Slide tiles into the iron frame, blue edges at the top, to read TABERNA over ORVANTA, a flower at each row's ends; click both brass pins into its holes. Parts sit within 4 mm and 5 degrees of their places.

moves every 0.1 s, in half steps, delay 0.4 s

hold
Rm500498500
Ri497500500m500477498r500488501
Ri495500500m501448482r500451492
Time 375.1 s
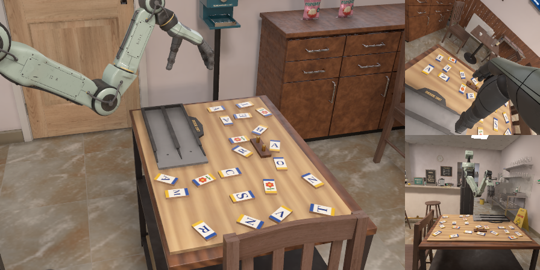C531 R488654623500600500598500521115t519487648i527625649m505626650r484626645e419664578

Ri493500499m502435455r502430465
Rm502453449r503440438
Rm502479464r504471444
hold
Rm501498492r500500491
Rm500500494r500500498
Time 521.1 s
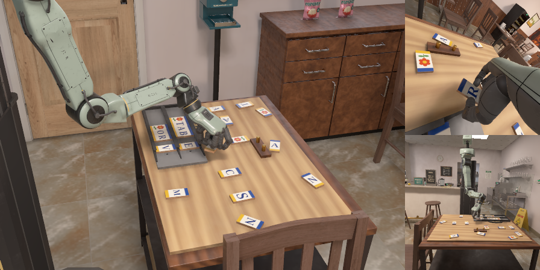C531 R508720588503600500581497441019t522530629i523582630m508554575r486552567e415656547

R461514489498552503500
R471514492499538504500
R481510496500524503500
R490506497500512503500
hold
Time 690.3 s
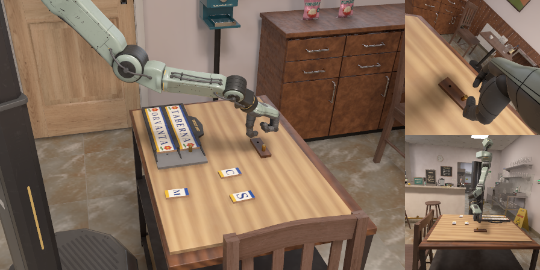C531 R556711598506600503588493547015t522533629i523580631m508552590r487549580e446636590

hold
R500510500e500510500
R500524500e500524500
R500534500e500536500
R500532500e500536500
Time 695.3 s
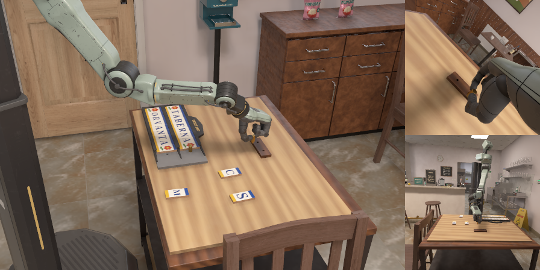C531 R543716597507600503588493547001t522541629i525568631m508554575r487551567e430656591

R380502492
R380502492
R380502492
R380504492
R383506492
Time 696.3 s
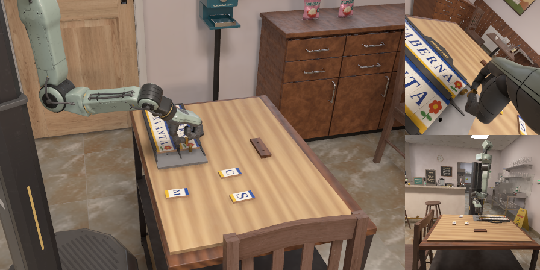C531 R481716593507600503588493547000t522541629i525568631m508554576r487552567e372672601

Rt504526484i505475481m500501499r500501499
Rt504522487i505478484m500501497r499501498
Rt503518490i504482488
R500502500t503514493i503485491
R500512500t502514493m500500501
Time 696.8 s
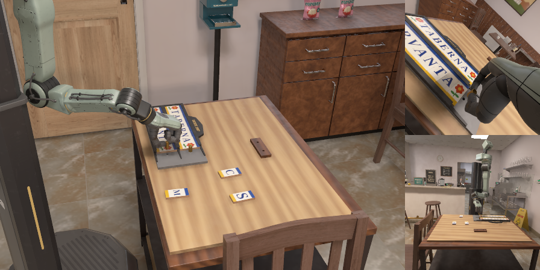C531 R470719592506600503588493547000t522541629i525568631m508554575r487552567e363671605

R500520500m500500502r500500501
R500520500
R500514500
R500512500
R500508500
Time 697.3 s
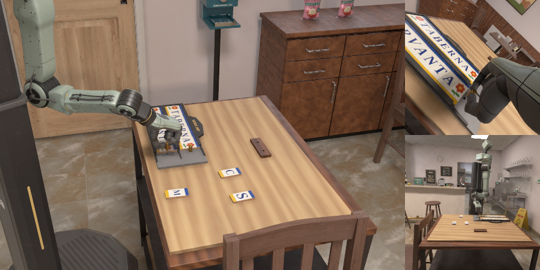C531 R470722592506600503588494547001t523541629i524568631m508555574r486552566e363671605

R500506500
R500506500
R500508500
Rt502516492i503484489m500499501r501499501
Rt502520490i504481487
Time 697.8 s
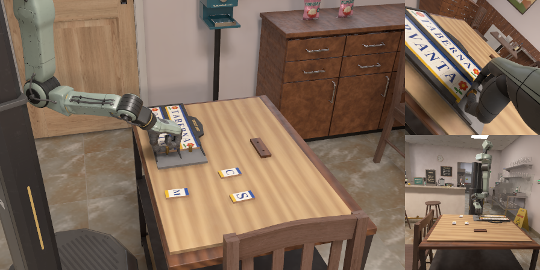C531 R470725592506600503588493547001t523541629i524568631m508555575r486552566e363671605

Rt503523488i504478485
Rt504525485i504476482
Rt505528483i506473480
R500506500t505530481i506472478
R500512500
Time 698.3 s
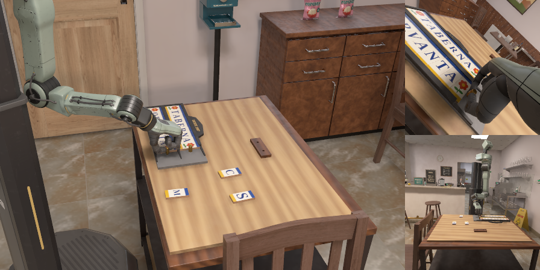C531 R470725592506600503588493547001t522541628i526568631m508554575r487551567e363671605

R500516500
R500520500
R499522502
R499524502
R500522500
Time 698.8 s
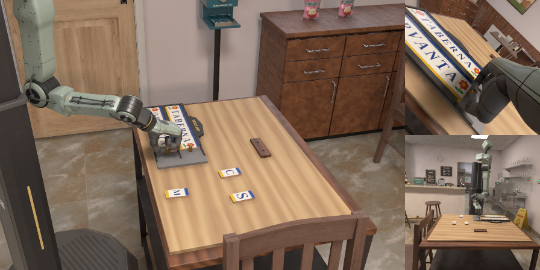C531 R470726592506600503588493547001t523541628i525568631m508554576r487551567e363671605

R500522500
R500524500
hold
hold
R499514502
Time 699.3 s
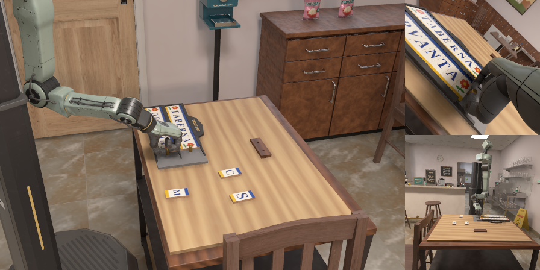C531 R470727592506600503588493547001t523541628i525568631m508554576r487551567e363671605

R499506502
R499500502500500500500
R497496500
hold
Rt503527482i506474480
Rt504530480i507472478
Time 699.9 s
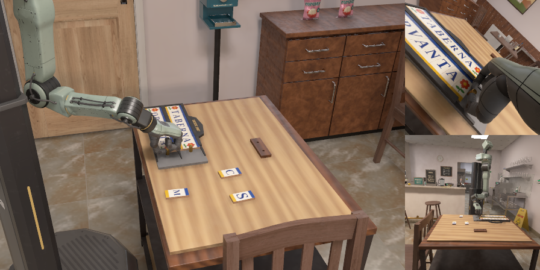C531 R470727592506600503588493547001t523541629i525568631m508554576r487551567e363671605

hold
Rt503523486i505477484
R500498500t501508496i502491496
Rt500499500i501500500
Ri500501500
R500500500t500499500
Rt500499499i499501499
Rt500497499i499503499
Rt500494500i499508499m500499504r500499503
Rt500491501i499511499m500499507r500497507
Rt499495500i499508499m500501508r500498509
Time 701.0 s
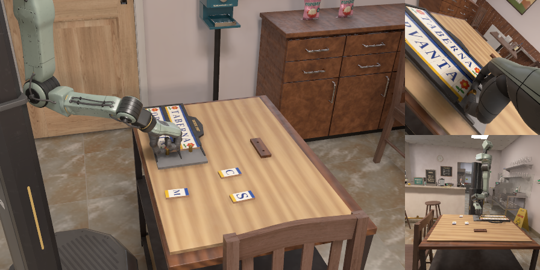C531 R470726592506600503588493547004t523539629i524570632m508554576r487551567e363671605

Rt500499500m500500507r500498508
Ri500500501m500500506r500500505
Rt500501500i500499501m500499505r500500503
Ri500499500
Rm500500502r500500501
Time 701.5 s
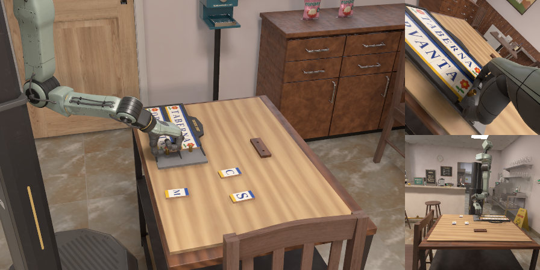C531 R470727592506600503588493547016t522532629i523581630m508554584r487549576e363671605

R500494500
R500484500
R500474500
R501466498
R506468492
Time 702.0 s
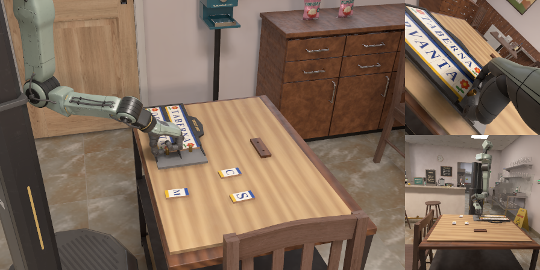C531 R470726592506600503588493547014t522533629i523580630m508553589r487549579e363671605

R513472482
R526460467
R536444454
R541438446
R540442448
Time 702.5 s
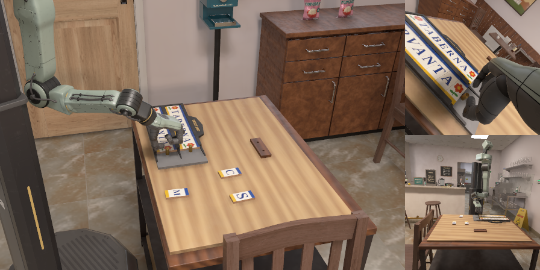C531 R471718590507600503588493547014t522533629i523580630m508553589r487549579e365671605

R530458462
R516474477
R507488490
hold
R500500500
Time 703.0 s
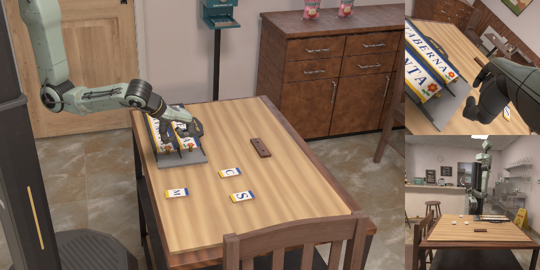C531 R481703577506600503588493547014t522533629i523580630m508553589r487549579e381672597

hold
hold
hold
hold
hold
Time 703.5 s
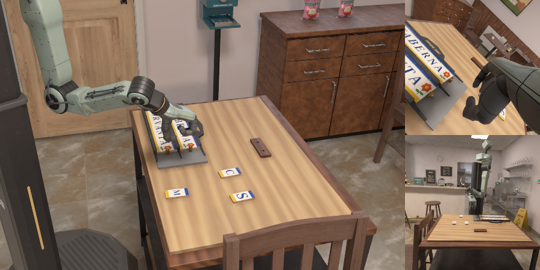C531 R482702576506600503588493547014t522533629i523580630m508553589r487549579e383671596

hold
hold
hold
hold
hold
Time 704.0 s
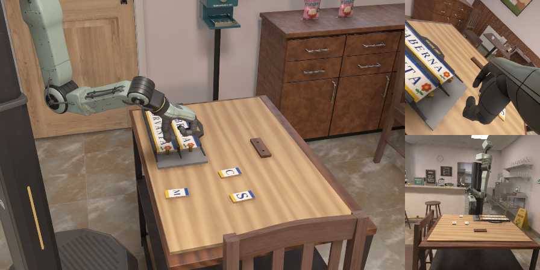C531 R482702576506600503588493547014t522533629i523580630m508553589r487549579e383671596

done
